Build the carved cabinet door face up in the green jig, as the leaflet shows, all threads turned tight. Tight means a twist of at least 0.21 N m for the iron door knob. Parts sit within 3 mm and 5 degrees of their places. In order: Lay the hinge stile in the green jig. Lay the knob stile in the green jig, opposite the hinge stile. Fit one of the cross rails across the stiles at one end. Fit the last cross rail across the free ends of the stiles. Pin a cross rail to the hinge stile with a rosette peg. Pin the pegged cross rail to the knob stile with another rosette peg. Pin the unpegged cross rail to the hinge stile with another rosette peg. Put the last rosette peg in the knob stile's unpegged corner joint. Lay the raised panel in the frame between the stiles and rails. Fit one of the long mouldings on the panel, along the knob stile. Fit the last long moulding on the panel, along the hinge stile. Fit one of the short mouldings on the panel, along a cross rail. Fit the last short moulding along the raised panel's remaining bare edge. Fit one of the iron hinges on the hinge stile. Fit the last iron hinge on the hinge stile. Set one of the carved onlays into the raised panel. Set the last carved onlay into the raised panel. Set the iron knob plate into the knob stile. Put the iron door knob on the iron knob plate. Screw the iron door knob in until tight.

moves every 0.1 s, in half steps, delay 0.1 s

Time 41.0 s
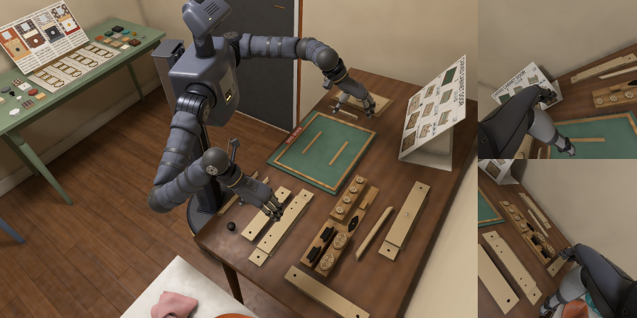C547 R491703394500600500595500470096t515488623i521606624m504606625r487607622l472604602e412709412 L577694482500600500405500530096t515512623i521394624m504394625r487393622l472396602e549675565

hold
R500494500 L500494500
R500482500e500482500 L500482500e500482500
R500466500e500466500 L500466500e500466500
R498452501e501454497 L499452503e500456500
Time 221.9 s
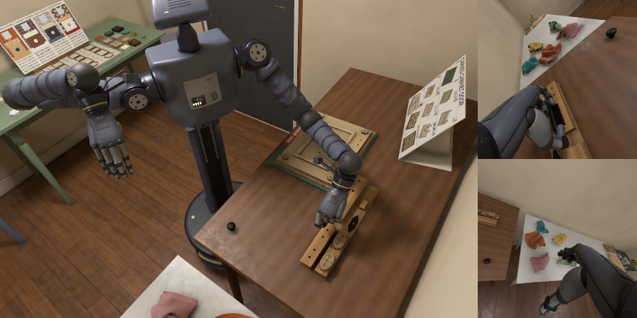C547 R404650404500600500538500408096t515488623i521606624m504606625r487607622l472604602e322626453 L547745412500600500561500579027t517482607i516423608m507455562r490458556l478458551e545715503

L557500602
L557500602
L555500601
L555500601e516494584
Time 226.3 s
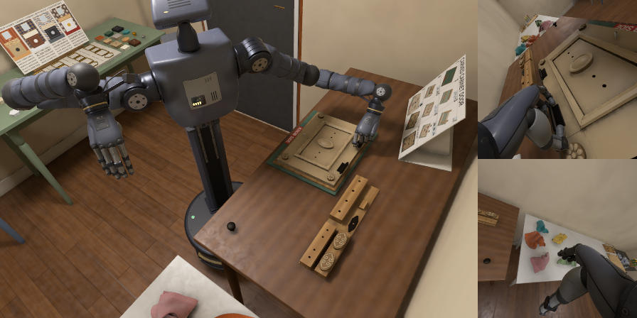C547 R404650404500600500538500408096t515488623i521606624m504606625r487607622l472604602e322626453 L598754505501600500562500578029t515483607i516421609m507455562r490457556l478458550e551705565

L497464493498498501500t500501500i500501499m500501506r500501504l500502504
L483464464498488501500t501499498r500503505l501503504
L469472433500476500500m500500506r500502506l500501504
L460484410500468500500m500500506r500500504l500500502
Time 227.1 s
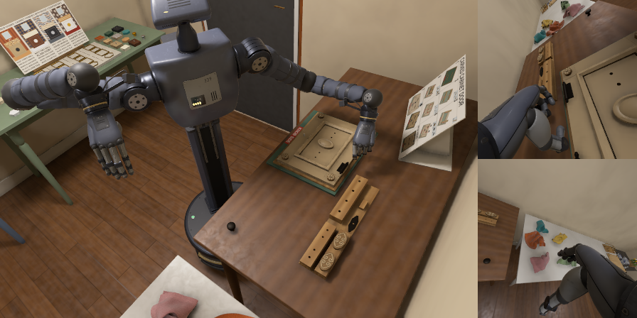C547 R404650404500600500538500408096t515488623i521606624m504606625r487607622l472604602e322626453 L585747476500600500532500595029t516484607i516422608m507456574r490460564l478461557e548712558

L455500395498464501500l500500502
L455500395497464499500l500500502
L455500395499464498500
L455500395499464498500e481534424
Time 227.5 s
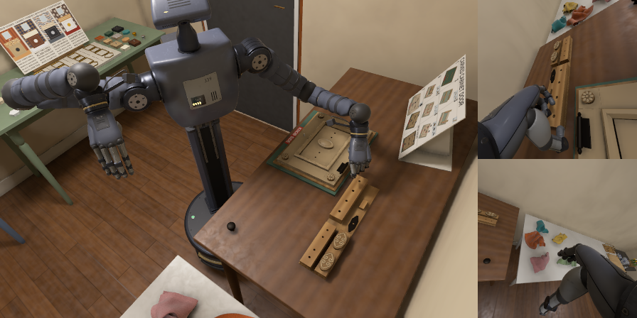C547 R404650404500600500538500408096t515488623i521606624m504606625r487607622l472604602e322626453 L576747454501600500506500600029t516484607i516422608m507456574r490460566l478460559e547718547

L455502395498464501500l501501501e475536413
L455502395498464501500e469532409
L455500397500464500500
L455500395499464498500
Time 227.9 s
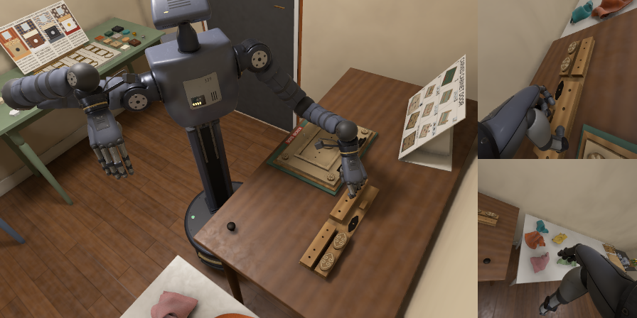C547 R404650404500600500538500408096t515488623i521606624m504606625r487607622l472604602e322626453 L566747432500600500480500598029t516484607i516422608m507456574r490460566l479461560e541725527

L453500396499464498500
L453500396499464498500
L453500398500464500500
L453500398500464500500
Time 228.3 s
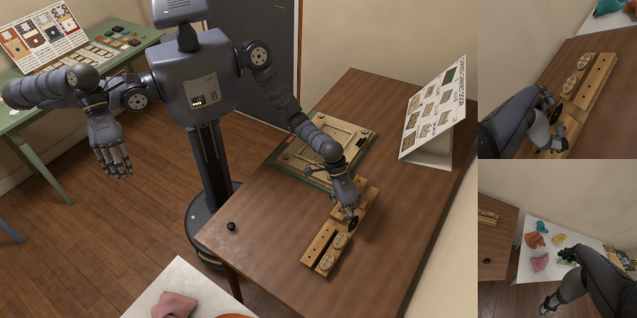C547 R404650404500600500538500408096t515488623i521606624m504606625r487607622l472604602e322626453 L556747410500600500454500589029t516484607i516422608m507456574r490460566l479461560e531726505

L453500396499464498500e468472403
L453500396499464498500e491454407
L458502398500464500500e494440408
L462502408500468500500e475440409
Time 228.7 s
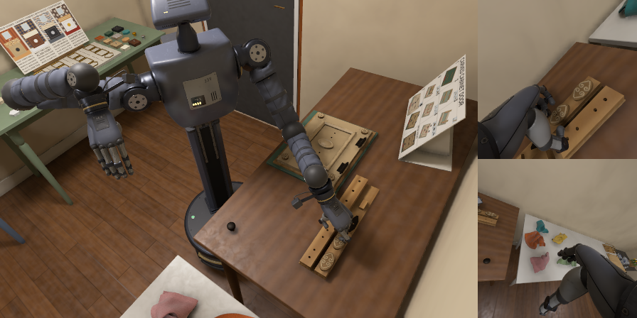C547 R404650404500600500538500408096t515488623i521606624m504606625r487607622l472604602e322626453 L546747388500600500433500574029t516484607i516422608m507456574r490460566l479461560e527717484

L463500418499472498500
L473502442500478500500
L482504466498486501500
L492504486
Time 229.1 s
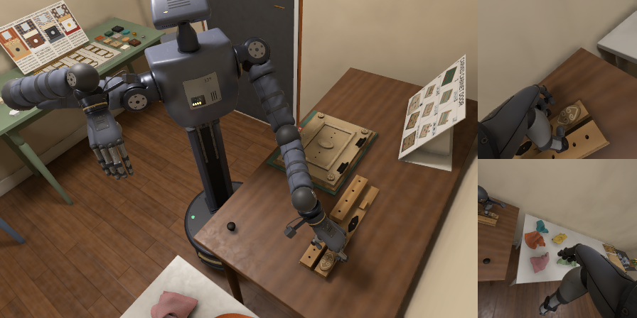C547 R404651404500600500538500408096t515488623i521606624m504606625r487607622l472604602e322626453 L541747374501600501422500562029t516484607i516422608m506456574r490460566l479461560e519707470

L499502496
hold
hold
L501510502
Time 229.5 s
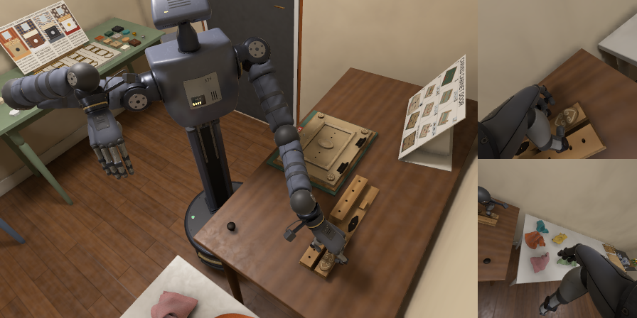C547 R404650404500600500538500408096t515488623i521606624m504606625r487607622l472604602e322626453 L541747374500600500421500562029t516484607i516422608m506456574r490460566l479461560e518707470

L503522501
L505536502
L503544501
L501540502
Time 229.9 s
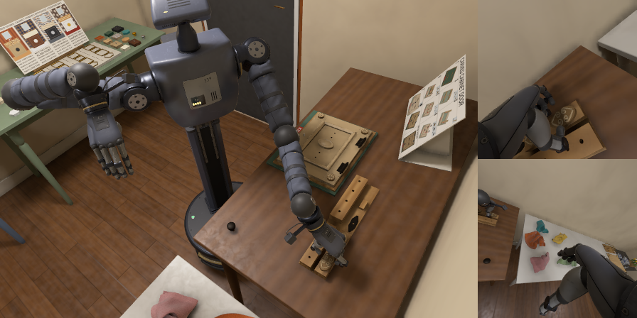C547 R404650404500600500538500408096t515488623i521606624m504606625r487607622l472604602e322626453 L541754374500600500421500562029t516484607i516422608m507456574r490460566l479461560e518708470

L500528500
L500514500
hold
hold
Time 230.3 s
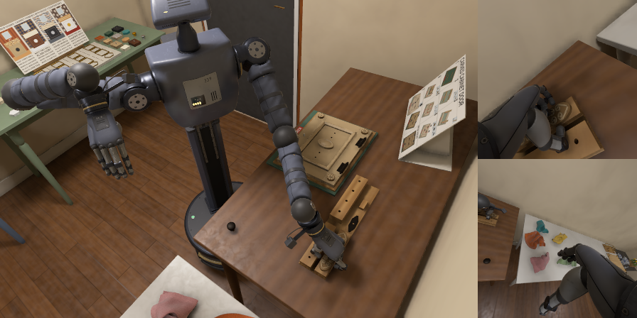C547 R404651404500600500538500408096t515488623i521606624m504606625r487607622l472604602e322626453 L541758374500600500421500562029t516483607i516422608m506456574r490460566l479461560e517708470

Lt501495500i500505500
hold
Li501505500
Lt501497500i501505500
Li501505500
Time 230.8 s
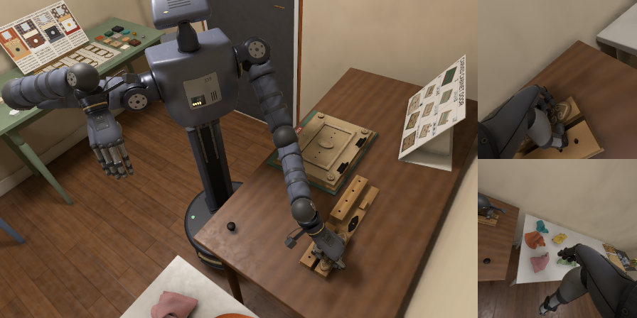C547 R404651404500600500538500408096t515488623i521606624m504606625r487607622l472604602e322626453 L541758374500600500421500562022t516479607i517427608m506456574r490460566l479461560e517708470

Lt500501499i500501499
Lt500497499i501504498m500500498r500500498l500500498
Lt500493498i501508497m500500497r500500497
Lt500492498i501508497m500500497l501500497
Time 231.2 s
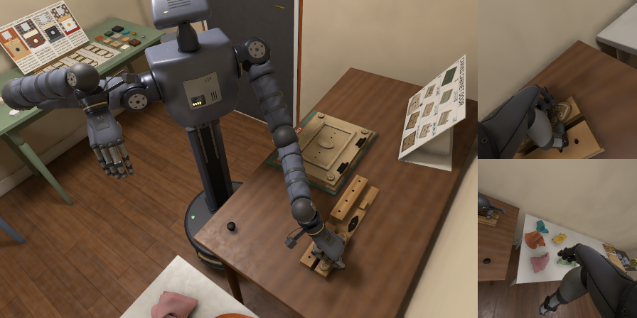C547 R404651404500600500538500408096t515488623i521606624m504606625r487607622l472604602e322626453 L541758374500600500421500562021t517479607i517429607m507456572r490460565l479461559e517708470

Lt500490497i501510496m500500497r500500497l501499497
Lm500500497r500500497
Lt501490497m500500497r500500497l500500497
Lm500500497r500500497l500500498
L500494500
